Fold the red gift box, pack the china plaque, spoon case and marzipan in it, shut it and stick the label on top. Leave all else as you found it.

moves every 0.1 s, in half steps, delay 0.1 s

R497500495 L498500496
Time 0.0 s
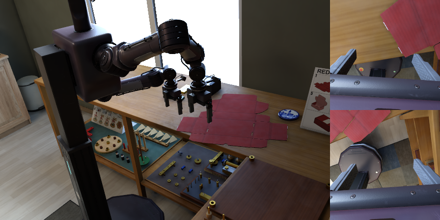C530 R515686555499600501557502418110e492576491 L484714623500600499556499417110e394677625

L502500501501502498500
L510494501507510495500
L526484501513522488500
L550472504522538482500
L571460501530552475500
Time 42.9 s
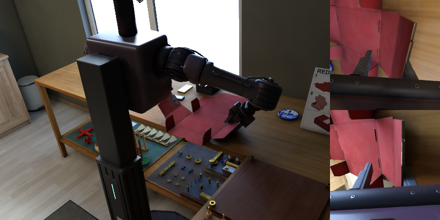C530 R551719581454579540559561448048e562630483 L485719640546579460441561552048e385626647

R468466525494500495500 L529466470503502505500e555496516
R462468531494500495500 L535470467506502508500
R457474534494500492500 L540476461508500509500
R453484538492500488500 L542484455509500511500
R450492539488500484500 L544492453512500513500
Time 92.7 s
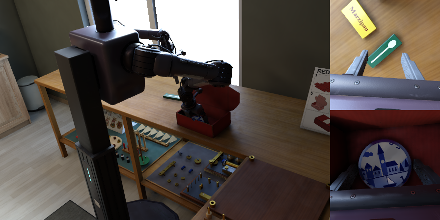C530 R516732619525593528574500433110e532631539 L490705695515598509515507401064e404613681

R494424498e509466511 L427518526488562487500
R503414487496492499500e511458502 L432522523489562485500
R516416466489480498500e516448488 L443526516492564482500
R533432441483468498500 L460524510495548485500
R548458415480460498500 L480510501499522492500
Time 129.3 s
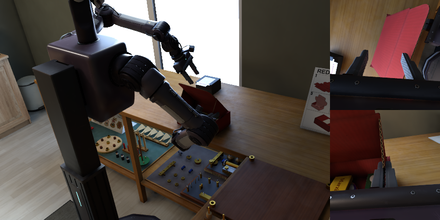C530 R539708593570512571571502430002e511660486 L517670616544590498448524418064e418585637

L487528481
L476530479
L479532484
L482542487
L485552490
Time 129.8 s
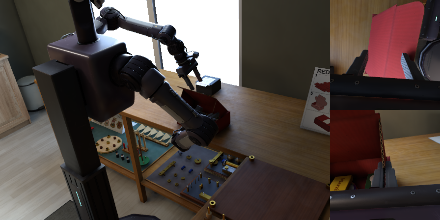C530 R539709593570511571571502430002e511661486 L517677612538592491438518424064e421588635

L488558492502500501500
L491560495503500503500e518520492
L499556504505500504500
L506548511505500504500
L513538519506500502500
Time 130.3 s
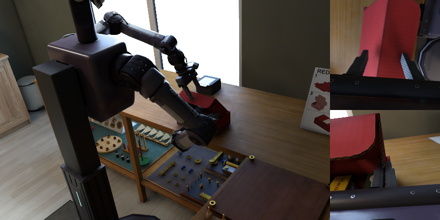C530 R539709593570511571571502430002e511660487 L516690610536593492437518424064e424594635

L514530520506500502500
L510518516
hold
hold
L497504503
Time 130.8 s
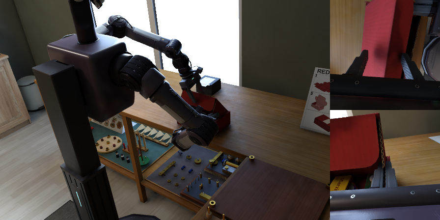C530 R539708593569512571571502430002e511660486 L519695613534594494436518425064e429598632

R497502500500500500524
hold
R496502499 L499506502
R488500492
R480498483
R471496472e506492484
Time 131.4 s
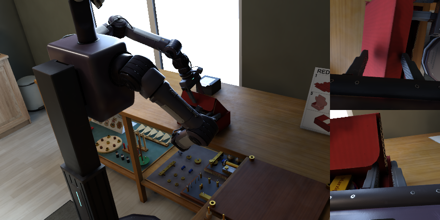C530 R538708593569512571571502430026e511660486 L519695613534594494436518425064e429598632

R467494465499498502500
R478498473491494508500
R496504486482490514500
R505506491478490516500
R507506492477490517500
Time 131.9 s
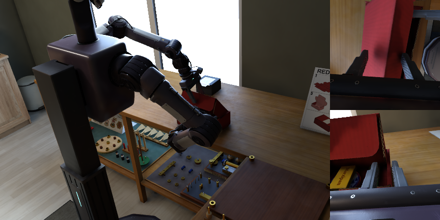C530 R533708586565521573574501433026e515655479 L519695613534594494436519425064e429598632

R505506491477488517500
R505504491478488516500
R507506492477488517500 L497504503
R508506497477488517500 L496506502
R511508496477488517500 L496508502
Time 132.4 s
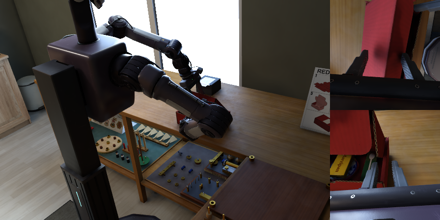C530 R535709584552546571581500441026e522641470 L519696613534594494436519425064e429598632

R511510496478488516500 L496510502
R505516497486492509500 L496516499502500501500
R500524497495498503500 L493522496503500503500
R496522499 L490528494506500502500
R497514500 L490534494507500504500
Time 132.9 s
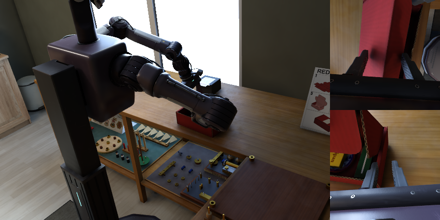C530 R538712583542561567585500447026e524634468 L518698613533594495436518425064e429599631

R497508500 L488546492508500507500
L490552494508500507500
L491546495510498504500e521512479
L491536495513498501500
R496506502 L491526495515496495500
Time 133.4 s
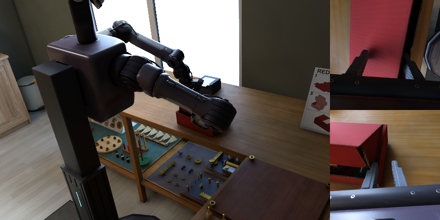C530 R538714583542561567585500447026e524635469 L516707611530595502435521427065e434603627

L491520495514496493500
L493512496507498495500
hold
hold
L482494484498498499503
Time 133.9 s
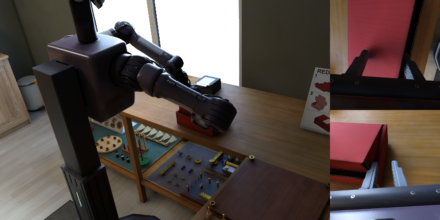C530 R538714583542561567585500447026e524635469 L515711610534593513438533429065e435604626

L471488472
L476502473491502508500
L486518485483504520500
L491526492479504527500
L495526496480504525500
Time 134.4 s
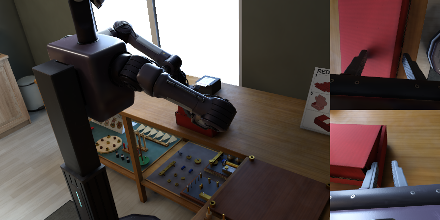C530 R538713583542561567585500447026e524635469 L511711606528596507436525427069e434604627

L497522497483504520500
L497518497487504515500
L497516497494502510500
L497514497
hold
